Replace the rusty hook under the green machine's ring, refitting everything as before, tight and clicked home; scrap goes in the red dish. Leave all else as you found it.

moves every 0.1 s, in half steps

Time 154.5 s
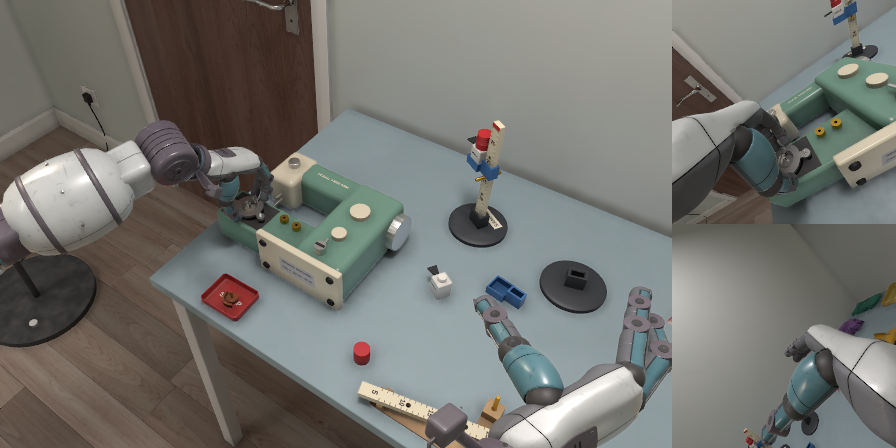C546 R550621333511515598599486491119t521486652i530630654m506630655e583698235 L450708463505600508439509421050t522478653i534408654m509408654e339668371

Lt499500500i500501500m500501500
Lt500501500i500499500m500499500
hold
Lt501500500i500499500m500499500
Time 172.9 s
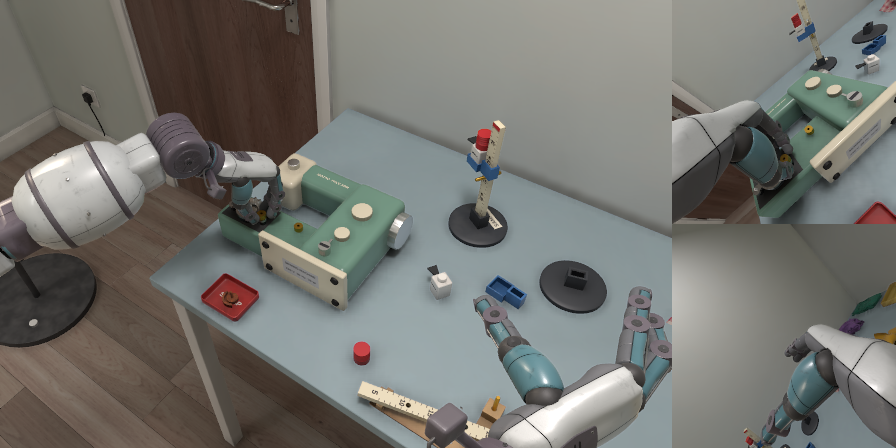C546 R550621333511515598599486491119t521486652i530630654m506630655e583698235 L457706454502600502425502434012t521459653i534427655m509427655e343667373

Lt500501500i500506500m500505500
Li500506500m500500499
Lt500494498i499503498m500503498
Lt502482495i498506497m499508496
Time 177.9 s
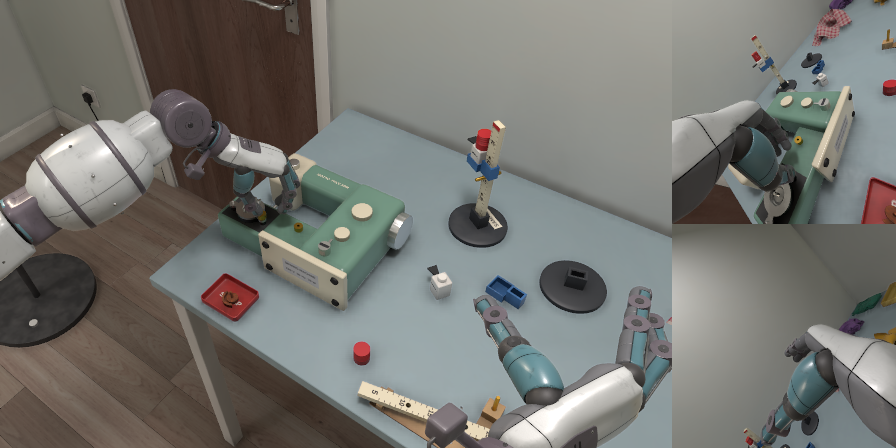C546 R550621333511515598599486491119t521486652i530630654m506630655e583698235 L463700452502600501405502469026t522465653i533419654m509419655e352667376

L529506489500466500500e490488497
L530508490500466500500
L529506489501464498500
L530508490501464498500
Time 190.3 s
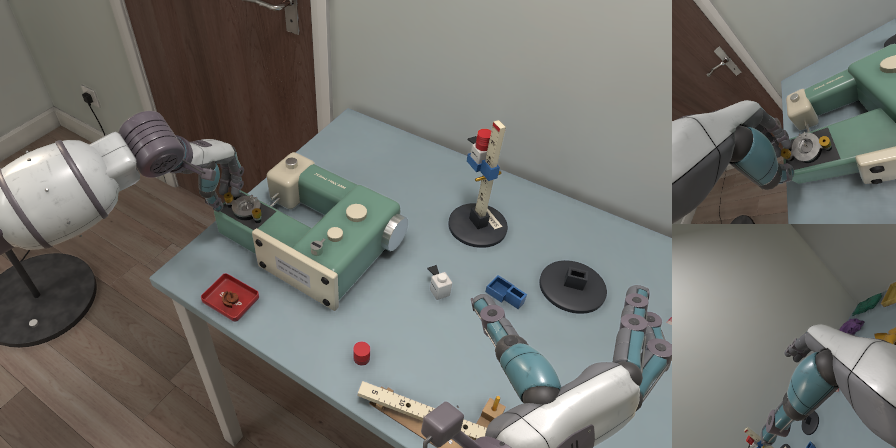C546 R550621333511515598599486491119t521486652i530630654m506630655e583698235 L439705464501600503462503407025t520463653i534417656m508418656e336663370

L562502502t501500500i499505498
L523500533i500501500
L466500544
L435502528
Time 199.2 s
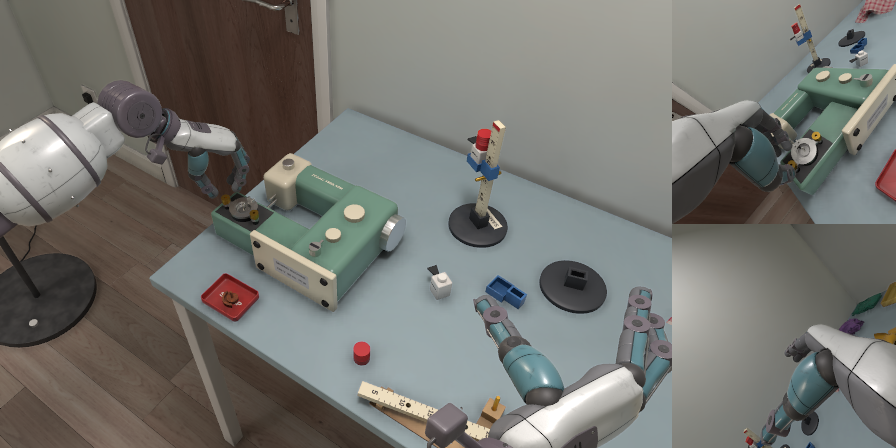C546 R550621333511515598599486491119t521486652i530630654m506630655e583698235 L439699466503600501415503448025t522466653i534420654m509420654e339664371

hold
hold
L500500500500494500500t500498500m500502500
L500502500500488500500t500497500m500501500
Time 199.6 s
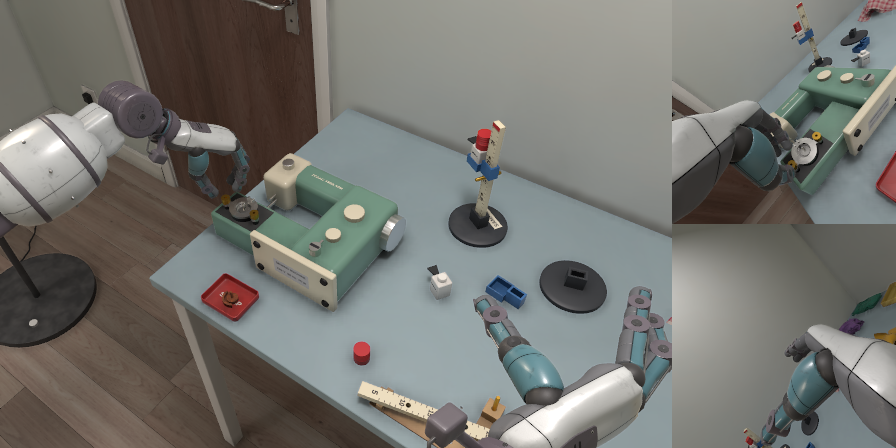C546 R550621333511515598599486491119t521486652i530630654m506630655e583698235 L439699466502600501415503447025t521465653i534419654m509420654e339664371

L500504500500480500500t501492499i499503500m500503499
L500506500502472501500t500499500i500502500m500501500
L500506500502466501500t500496499i499502500m500503499
L501506498500464500500t499503500i500500501m500499500
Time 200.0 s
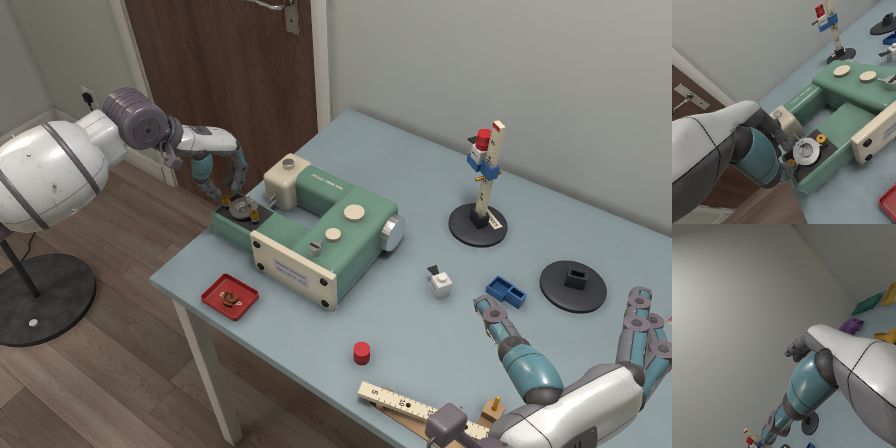C546 R550621333511515598599486491119t521486652i530630654m506630655e583698235 L439700466502600502429503430018t522460653i533422654m509423654e337663370

L501506498500462500500
L501506498500462500500t500503501e494490498
L500506500500464500500
L500504500502466501500i500500499
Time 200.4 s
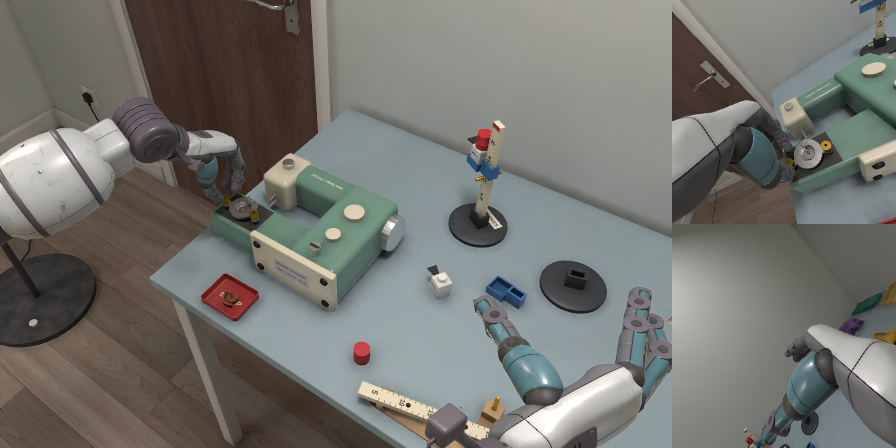C546 R550621333511515598599486491119t521486652i530630654m506630655e583698236 L439701466501600502448503415022t521463653i534421655m509421654e336662370

L500506500502472501500
L501508498500480500500
L500516500500490500500
L500522500
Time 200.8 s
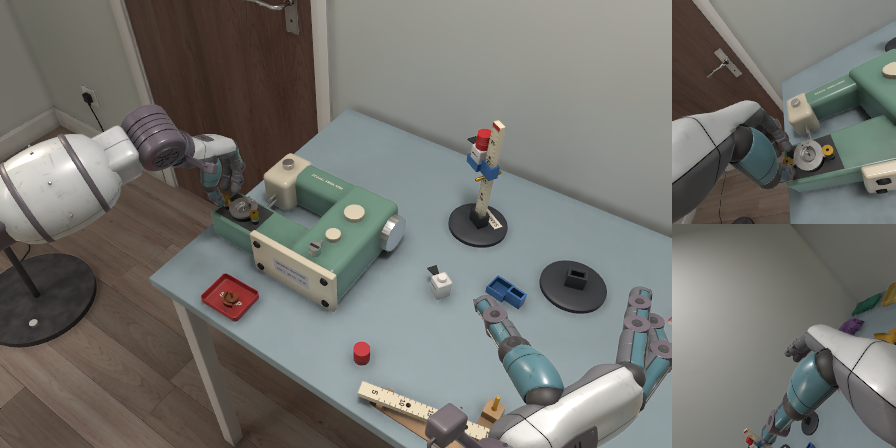C546 R550621333511515598599486491119t521486652i530630654m506630655e583698236 L439704466501600503462503408022t521463654i534421654m509421654e337662370

L500518500
hold
hold
hold
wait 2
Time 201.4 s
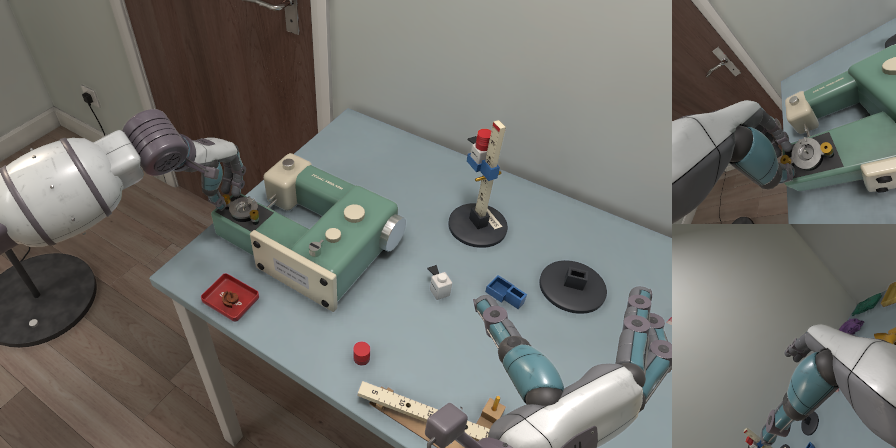C546 R550621333511515598599486491119t521486652i530630654m506630655e583698236 L439705466501600503461503408022t521463654i534421654m509421654e337663370

Re497496490 L522500502500504500500e516492505
L534500506500506500500
L499500517
L448506525
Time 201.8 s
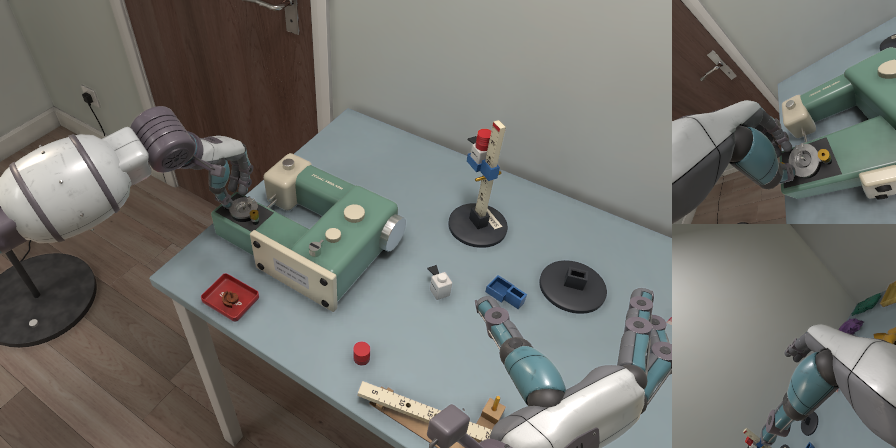C546 R551621333511515598599487491119t521486652i530630654m506630655e583698235 L441705468501600503459503409024t525466654i534421654m509421654e340662371

L438500505
L458500475t495495498
L516500457t498497499e483492492
L559500463
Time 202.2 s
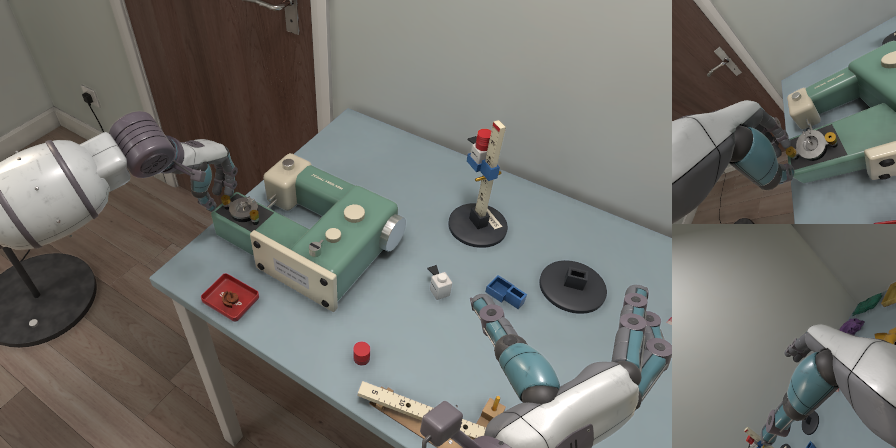C546 R550621333511515598599486491119t521486652i530630654m506630655e583698235 L436705464502600503459504409024t521463653i534416655m509421654e333662368

L567502491t501500500i500507499
L539502525m501502500
L480500545i500501500
L443502541i501494502
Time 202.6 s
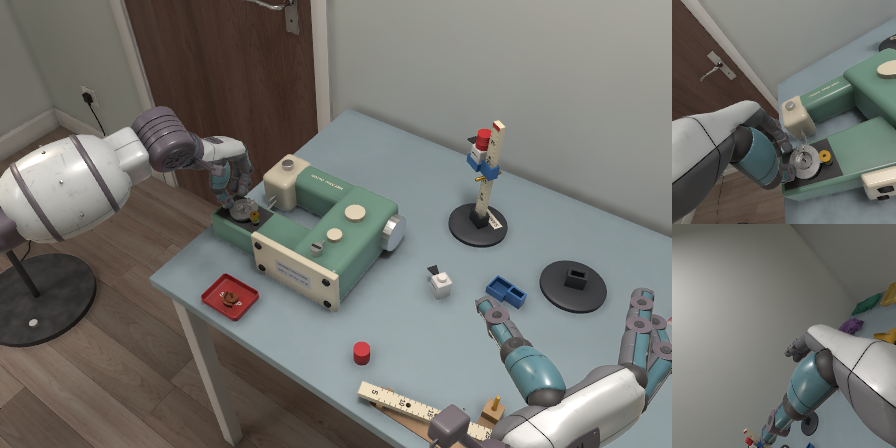C546 R551621333511515598599486491119t521486652i530630654m506630655e583698235 L441705468501600503459503409024t528466654i534423654m509420654e340662371

L453502514500500500500t497499500
L486504492t493497499i500499500
L515502481t497498500
L514500485t499500500
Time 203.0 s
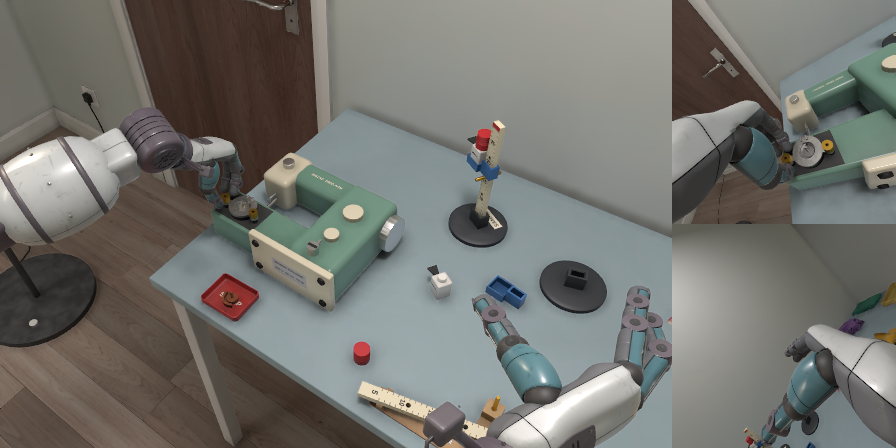C546 R550621333511515598599486491119t521486652i530630654m506630655e583698235 L438705467501600503459503409021t521463653i534421654m509421654e336663370

L506500492t501500500
Lt501500500
L500500500
hold
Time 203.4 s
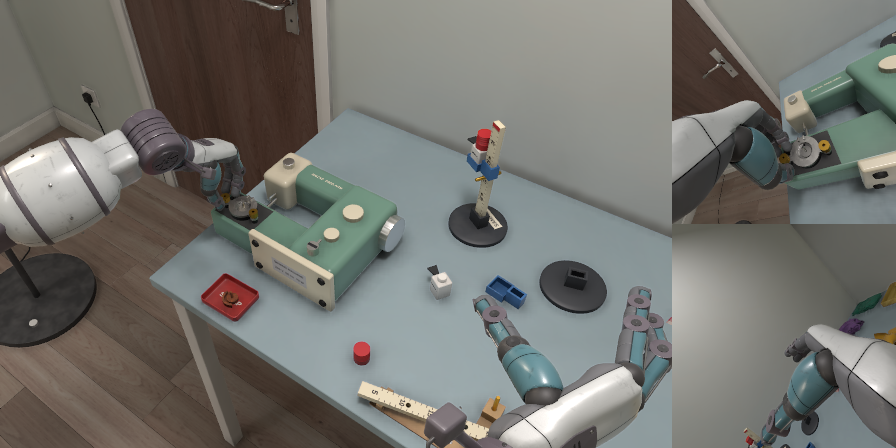C546 R550621333511515598599486491119t521486652i530630654m506630655e583698235 L438706466501600503459503409021t521463653i534421654m509421654e336663370

hold
hold
hold
hold
L499502504500496500500
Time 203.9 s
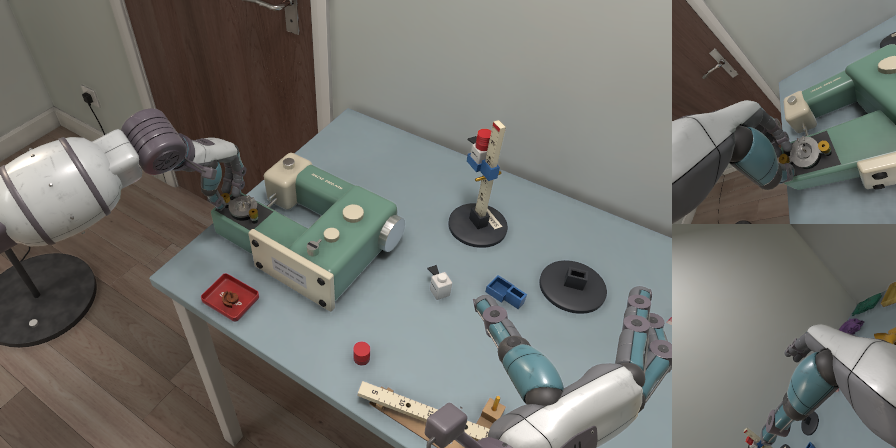C546 R550621333511515598599486491119t521486652i530630654m506630655e583698235 L438705466501600503459503409021t521463653i534421654m509421654e337663370

L498502509500494500500t500499500i500501500m500502500
L499502507t500496500i500504500m500505500
Lt500496500
Lt500496500i500505500m500505500
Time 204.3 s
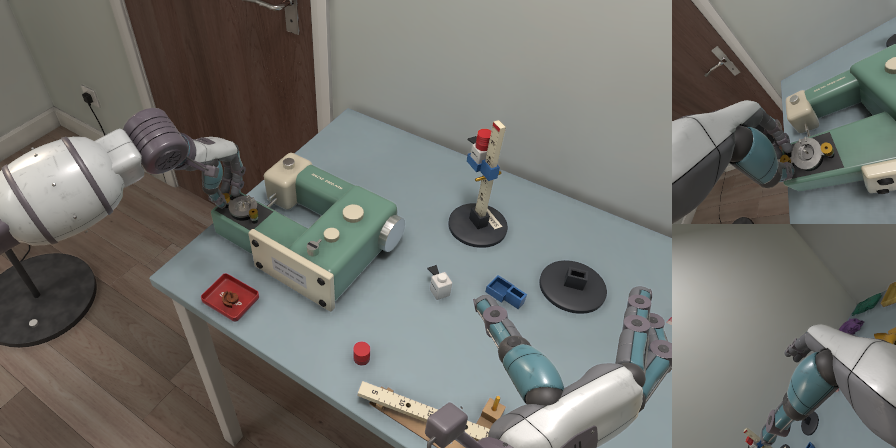C546 R550621333511515598599486491119t521486652i530630654m506630655e583698235 L438706467501600503461503408015t521461653i534425654m509425654e337663370

Lt500501500i500505500m500505500
Li500505500m500505500
Li500505500m500505500
Li500505500m500500499
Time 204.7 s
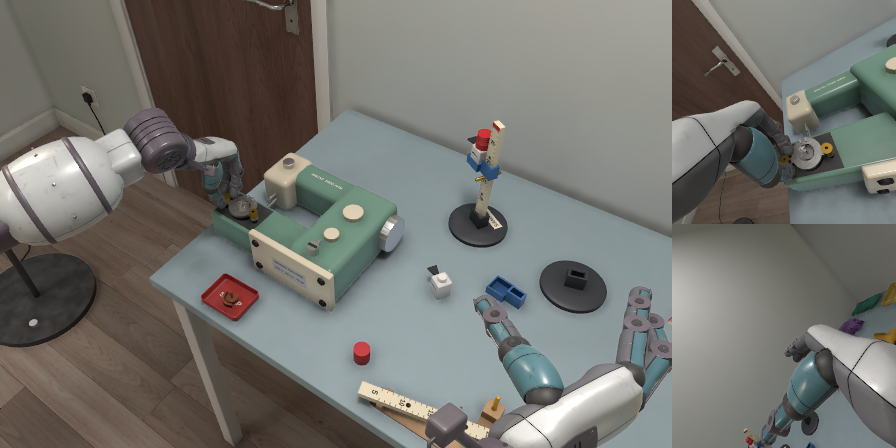C546 R550621333511515598599486491119t521486652i530630654m506630655e583698235 L438706467501600503461503408012t521462653i534430655m509429655e337663370

Li500505500
Lt500495499i499502499m499504499
Lt501488497i498504498m499508498
Lt501485496i498505497m499509497
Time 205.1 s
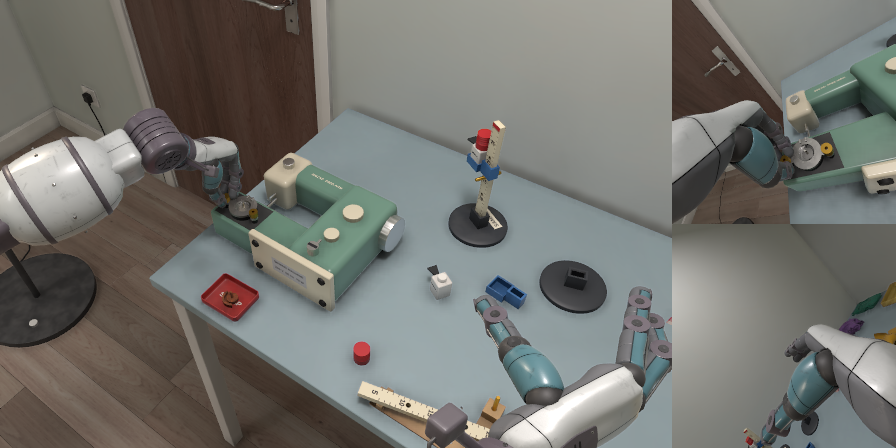C546 R550621333511515598599486491119t521486652i530630654m506630655e583698235 L438706467501600503461503408007t522460653i533433654m509431655e337663370

Lt501483495i499507497m499508496
Lt501481494i499508497m499509496
hold
Li498508497m500510495
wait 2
L500500500500506500500
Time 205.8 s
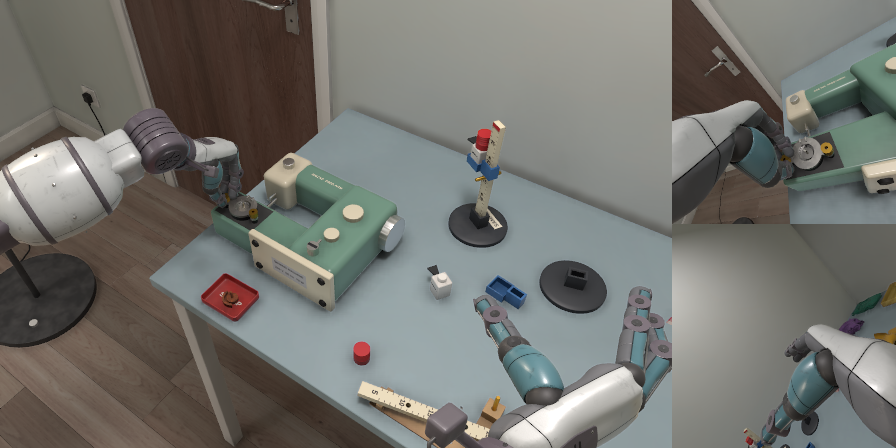C546 R550621333511515598599486491119t521486652i530630654m506630655e583698235 L438706467501600503461503408006t522459653i534434654m509431654e337663370

L500500500500516500500
L500500500500524500500e494492498
L500500500500528500500
L500498500500530500500t501479493i498509497m499511495
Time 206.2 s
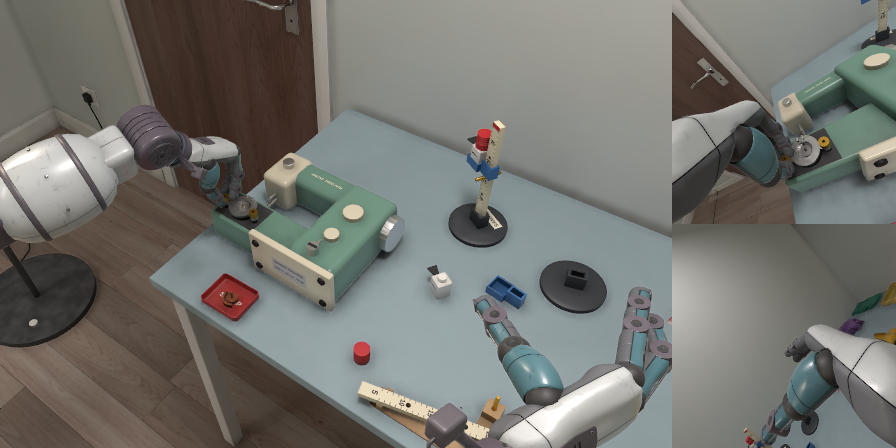C546 R550621333511515598599486491119t521486652i530630654m506630655e583698235 L438706467501600503445503416006t522459653i534434654m509431654e336662370

L500498500500532497500t500480493i498508497
L500500500500534497500t500481494i498507497m499510496
L500500500500534500500
L502500501500534500500m499510495
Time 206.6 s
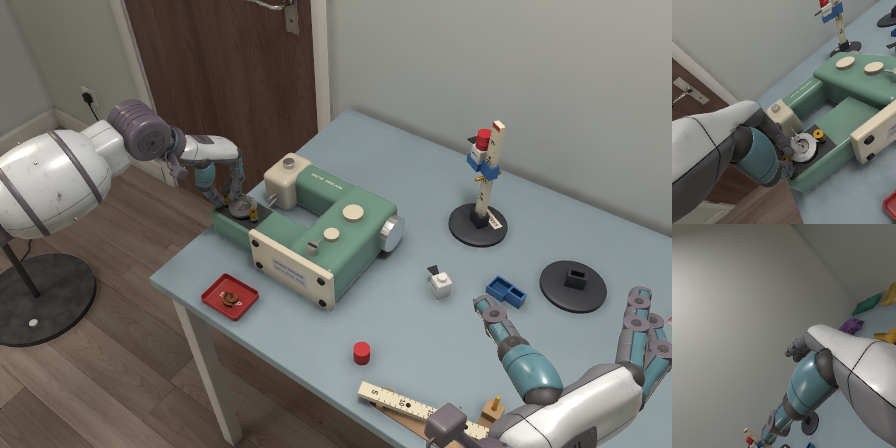C546 R550621333511515598599486491119t521486652i530630654m506630655e583698235 L438706467502600503427503432006t522459653i533433654m509431655e337664370

L502500501500532500500t500479493i498509497m499511495
L502500501498528499500t500480493i498508497
L502500501498524499500t500477492i498509496m499512494
L502500501500516500500t500474491i498510496
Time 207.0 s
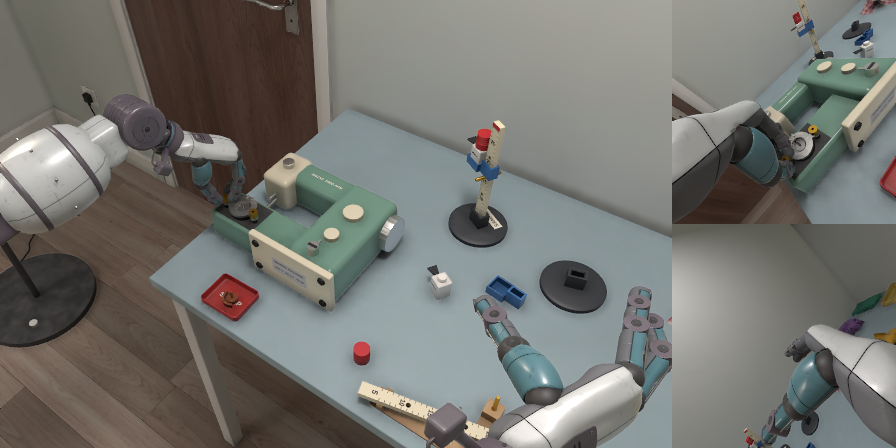C546 R550621333511515598599486491119t521486652i530630654m506630655e583698235 L438706467503600502416503446006t523459653i533434654m509432654e339665371

Lt500473490i498511495m498513493
hold
Li497510496
Lt500480493i498507497m500510495
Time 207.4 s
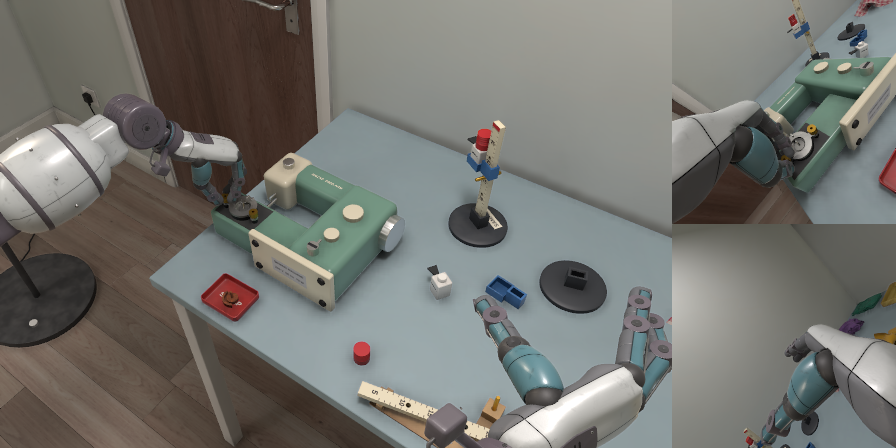C546 R550621333511515598599486491119t521486652i530630654m506630655e583698235 L438706467502600502414503449005t523459653i534434654m508433654e339665371

L500498503t500493498i499502499m500503498
Lt500501500i501500500m501500500
L502496501i500499500m500499500
L500496500t499500500m500499500
L500496500t500500499i500499500m500499500
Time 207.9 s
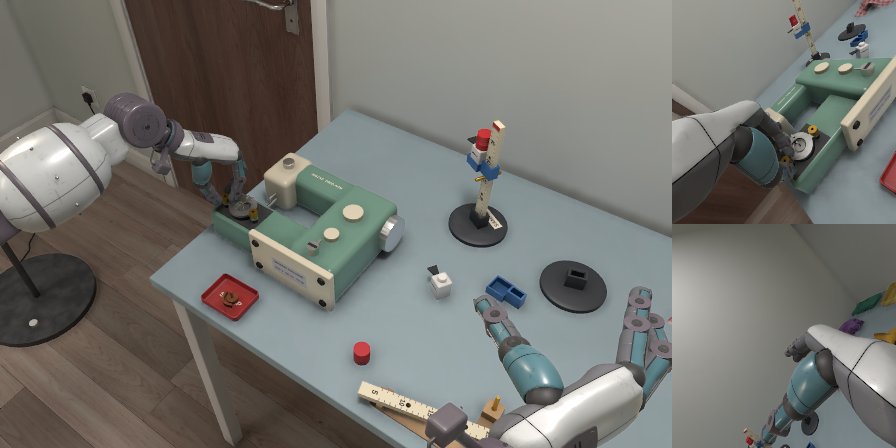C546 R550621333511515598599486491119t521486652i530630654m506630655e583698235 L439705467502600502414503449009t523462653i534433654m509431654e339665371

L500494500t500501500i500497500m500497500
L500484500t499505500i500490500m500490500
L500474500t499507500i500488500m500489500
L500470500t499505500i500490501e505484504
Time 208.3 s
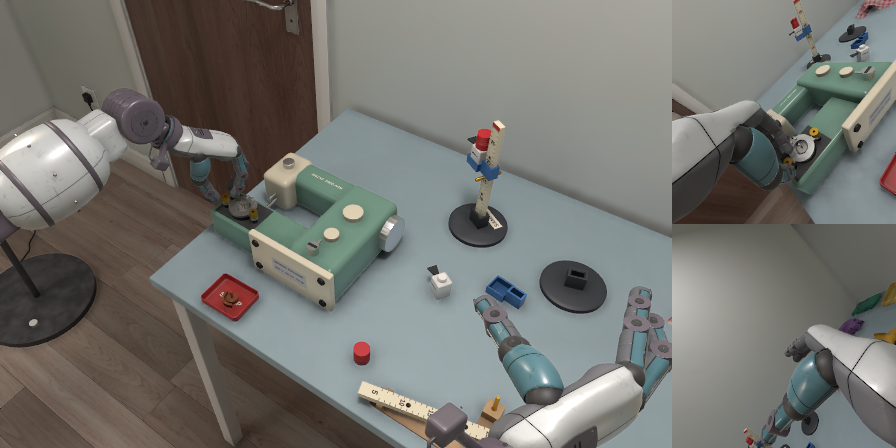C546 R550621333511515598599486491119t521486652i530630654m506630655e583698235 L439703467502600502414503448019t522465653i534426654m509425654e340664371

L500474500t499501500
L500484500t500498500
Lt500497500
hold
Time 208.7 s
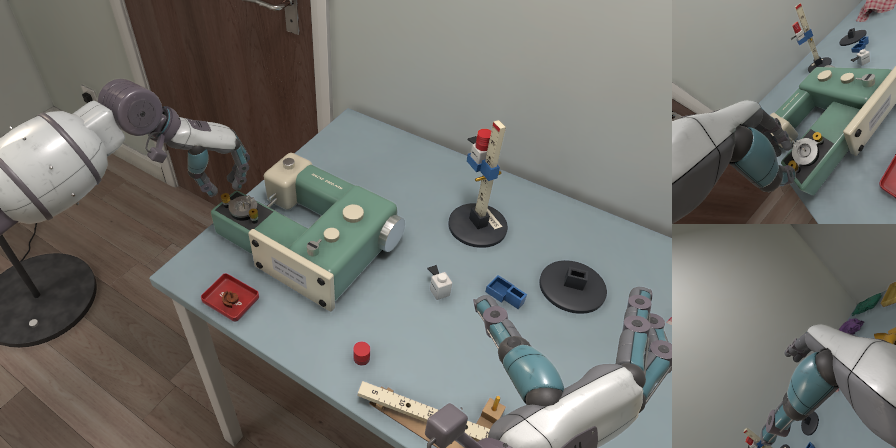C546 R550621333511515598599486491119t521486652i530630654m506630655e583698235 L438699467502600502414503448026t522466653i534419655m509419654e340662372

hold
L500502500500494500500t500498500i499502500m500501500
L500502500500488500500
L500504500500478500500t500493498i499504499m500503499
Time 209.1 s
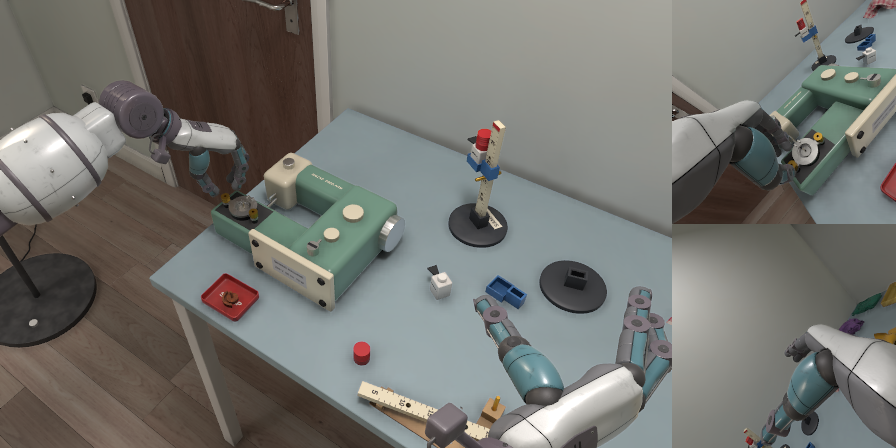C546 R550621333511515598599486491119t521486652i530630654m506630655e583698235 L439699467502600502418503443023t522464653i533421655m509420654e339662371

L500504500500470500500t500499500i500501500m501500500
L501506498500466500500t500495499i500503499m500502499
L500506500500464500500t499503501i500499500m500500501
L500508500500464500500t500502501
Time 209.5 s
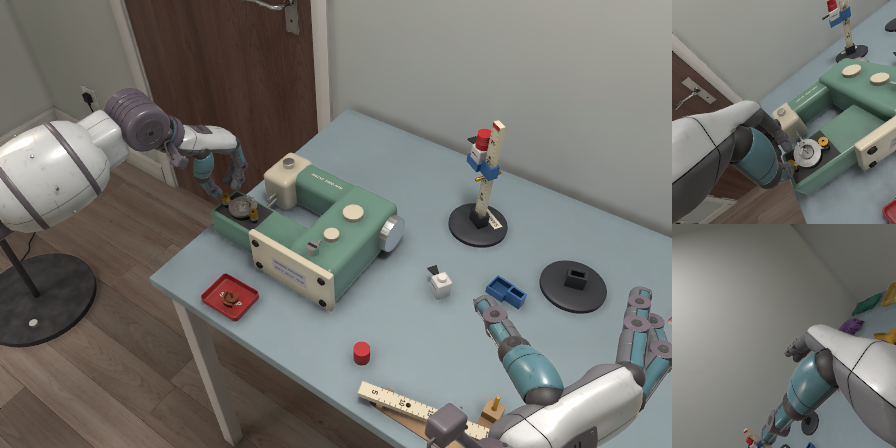C546 R550621333511515598599486491119t521486652i530630654m506630655e583698235 L438700467502600502434503425019t522461653i533423654m509421654e337662370

L501506498500464500500e495492496
L501506498500464500500t500501500
L500504500502466501500
L501510498502472501500
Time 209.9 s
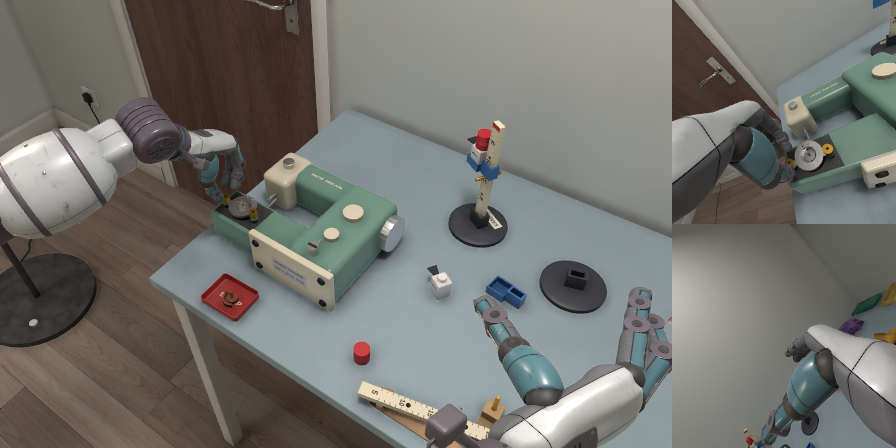C546 R550621333511515598599486491119t521486652i530630654m506630655e583697234 L438701467501600503455503411021t522463653i533422654m509421655e337661370

L502510501500480500500
L500516500
L498520499
L498516499
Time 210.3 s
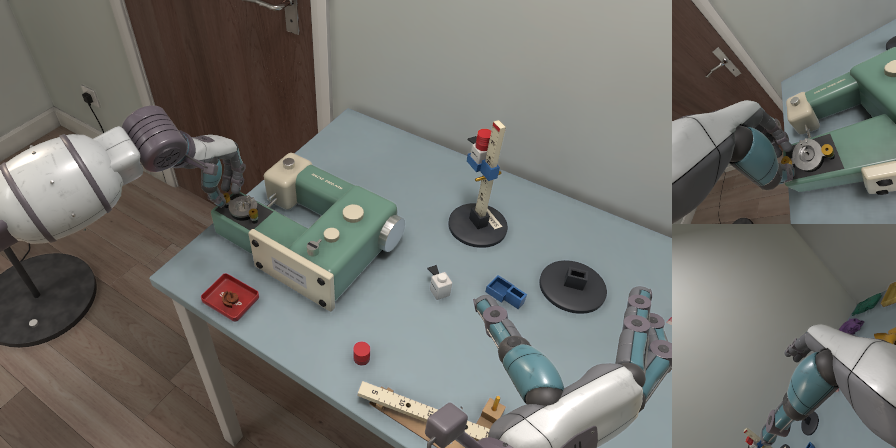C546 R550621333511515598599486491119t521486652i530630654m506630655e583697234 L438705467501600503461503408021t522463653i533422654m509421655e337662370

hold
hold
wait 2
L522500502500504500500
L534500506500508500500
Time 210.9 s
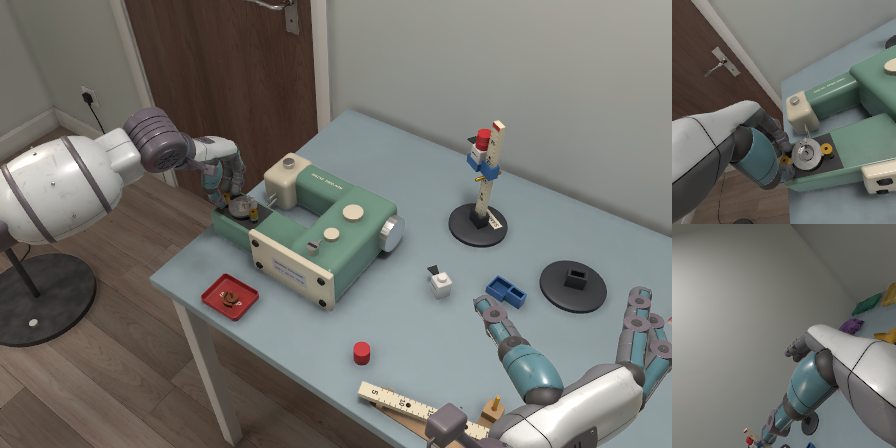C546 R550621333511515598599486491119t521486652i530630654m506630655e583697234 L438705467501600503461503408022t522463653i533422654m509421655e338662371

L501500518e508496503
L449500526e479492491
L435498505500500500500
L454502474t492496499
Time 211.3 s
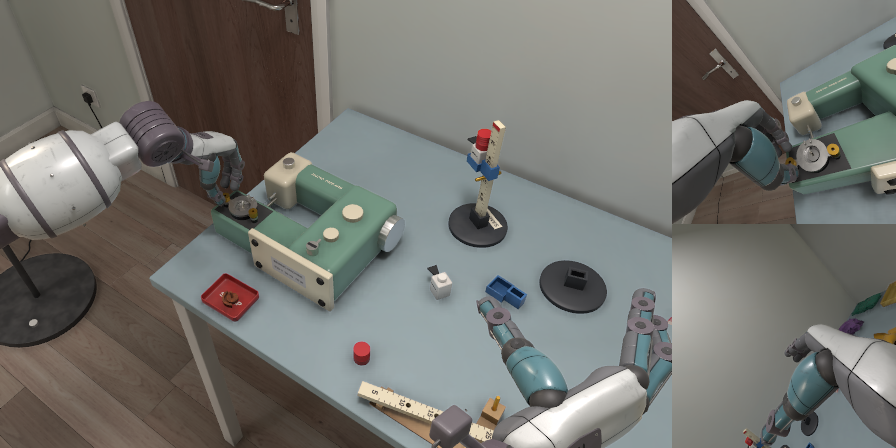C546 R551621333511515598599486491119t521486652i530630654m506630655e583698235 L435705470501600502458503409024t524465654i533421654m509421655e337662370

L513504457
L558502461t499499500
L569506490499502502500t501500500i500507499
L542504525
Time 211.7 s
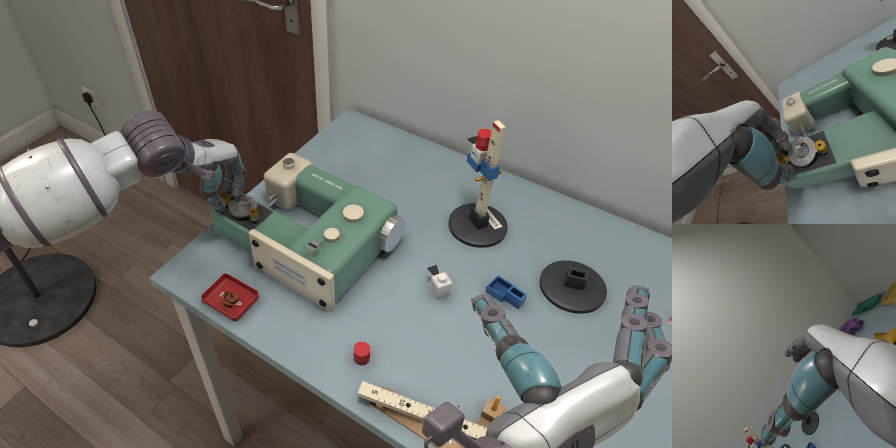C546 R550621333511515598599486491119t521486652i530630654m506630655e583698235 L441705464501600503458503409023t521463653i533421654m509419655e337662370

L487504543t501500500i500501500e517496508
L441500540i501495501e483494492
L434502507i501496501e459496481
L456504476t491496499
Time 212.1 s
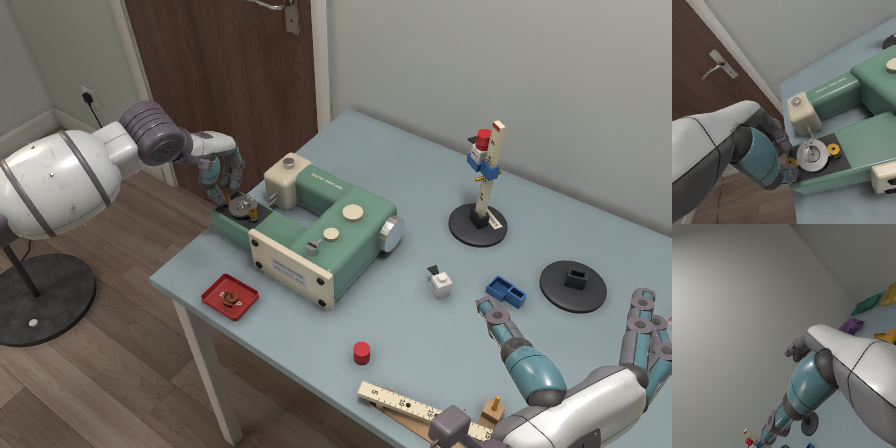C546 R551621333511515598599486491119t521486652i530630654m506630655e583697234 L437705470501600502457503410025t528467654i533422654m509421655e337662370

L515504458
L559500463t499499500i500502500
L567502489t501500500i499507498
L540500523
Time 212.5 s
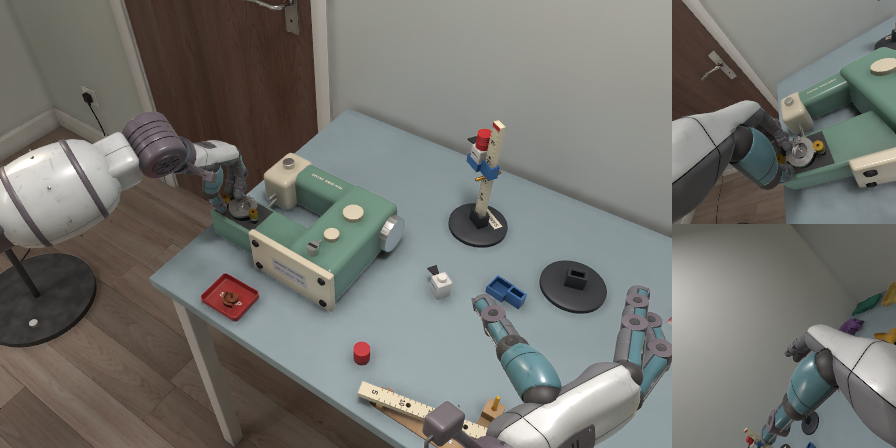C546 R550621333511515598599486491119t521486652i530630654m506630655e583698235 L441705464501600503457503410023t521463653i534421655m509419655e337662370

L484500543i500501500e517498508
L440502542i501495501e482496491
L435502508i500497501e459496481
L456504476t491496499i500499500
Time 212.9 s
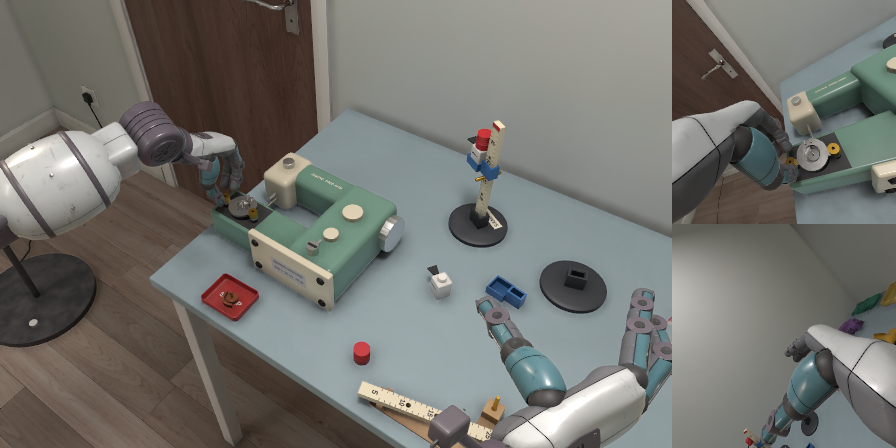C546 R551621333511515598599486491119t521486652i530630654m506630655e583698234 L435705470501600502457503410024t524466654i534421654m509421655e336662370

L515502458
L555500462t499499500
L548502484i500507499
L511502511
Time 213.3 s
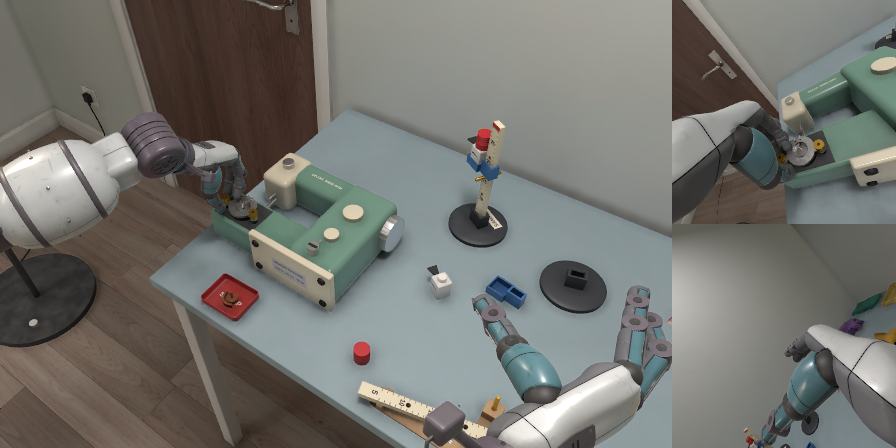C546 R550621333511515598599486491119t521486652i530630654m506630655e583698235 L439705464501600503458503409024t521463653i534420655m509417656e336662370

L488500521t501500500i500501500m500504498
L488498516m500502499
L494498508
L499500504
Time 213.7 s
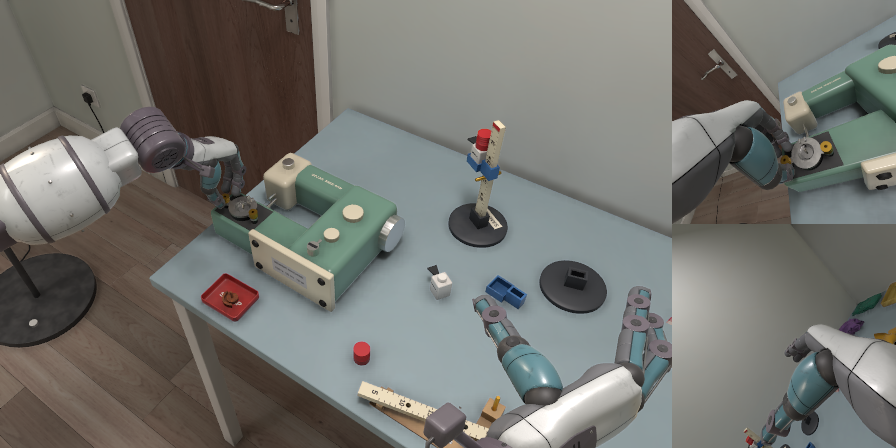C546 R550621333511515598599486491119t521486652i530630654m506630655e583698235 L438705467501600502457503410021t521463653i534422655m509422654e337662370

Lm500499500
hold
hold
L500500500500498500500
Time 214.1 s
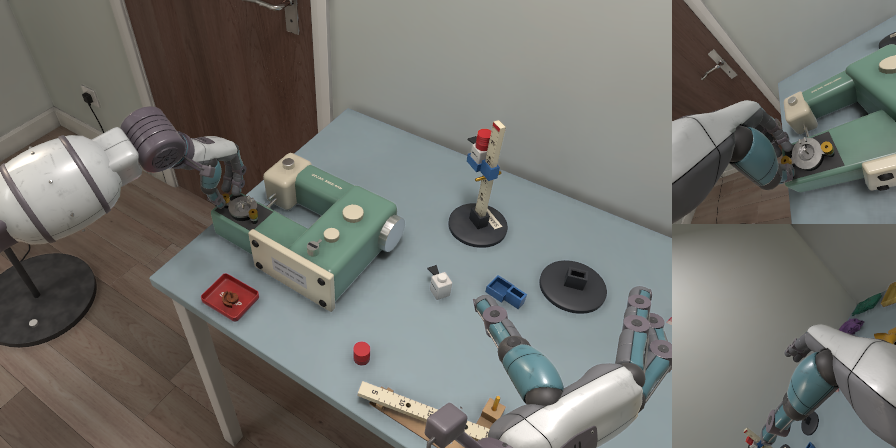C546 R550621333511515598599486491119t521486652i530630654m506630655e583698235 L438705467501600503457503410022t521463653i534422655m509421654e337663370

L500500500500494500500
L500502500500494500500
L500502500500494500500
hold
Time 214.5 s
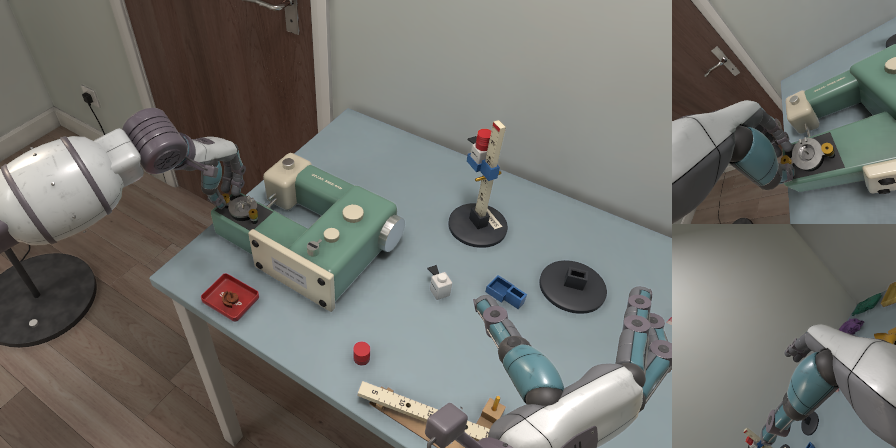C546 R550621333511515598599486491119t521486652i530630654m506630655e583698235 L438706467501600503461503408021t521463653i534422655m509421654e337663370

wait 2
Lt500497500i500503500m500503500
Lt500496500i500505500m500504500
Lt500499500i500505500m500504500
Lt500501500i500505500m500504500
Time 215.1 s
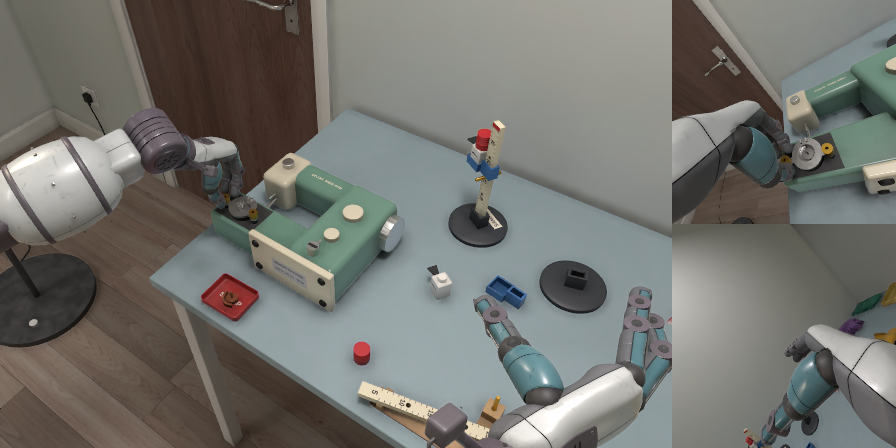C546 R550621333511515598599486491119t521486652i530630654m506630655e583698235 L438706467501600503461503408017t521462653i534425655m509424654e337663370

Li500505500m500504500
Li500505500m500504500
Li500505500m500505500
Li500505500m500505500
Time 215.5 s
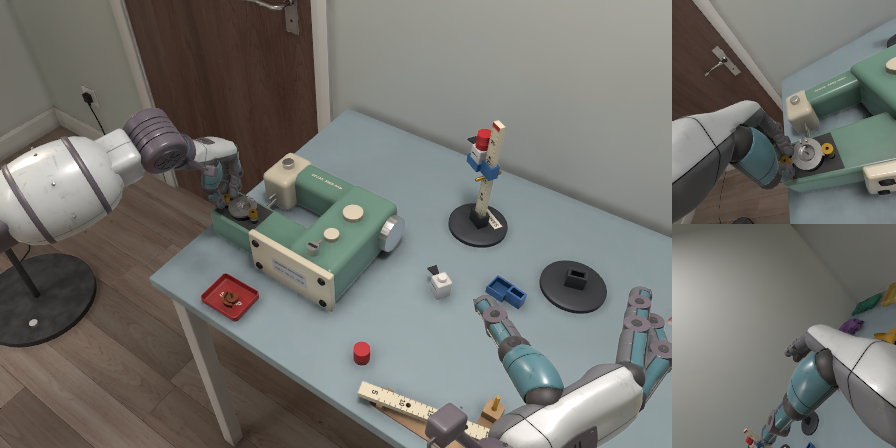C546 R550621333511515598599486491119t521486652i530630654m506630655e583698235 L438706467501600503461503408013t521463653i534431655m509428654e337663370

Li500504500m500505500
Lt500498500i499501500m501500500
Lt501488498i498505498m500504498
Lt502478493i497510495m499508495
